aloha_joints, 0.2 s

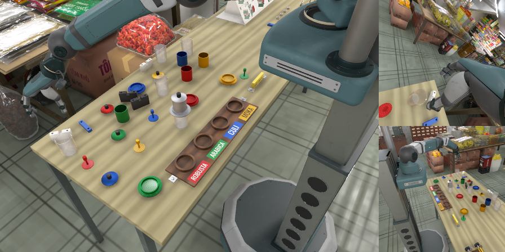R joints -45 84 32 26 0, 606 574 200, 1 1 -100, 70 71 1, 78, tips 15 1 125, 24 94 126, 6 93 125. Torso joints 871. Base. Camera -166 754 775, 49 -50 -71, -74 -67 -5
[-0.790, 1.468, 0.567, 0.446, 0.000, 0.81, 0.015, 0.001, 0.125, 0.024, 0.094, 0.126, 0.006, 0.093, 0.125, 0.871, 0.000, 0.000, 0.000]

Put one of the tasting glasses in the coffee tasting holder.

[-0.791, 1.459, 0.575, 0.447, 0.001, 0.81, 0.015, 0.000, 0.125, 0.024, 0.094, 0.126, 0.006, 0.093, 0.125, 0.851, 0.000, 0.000, 0.000]
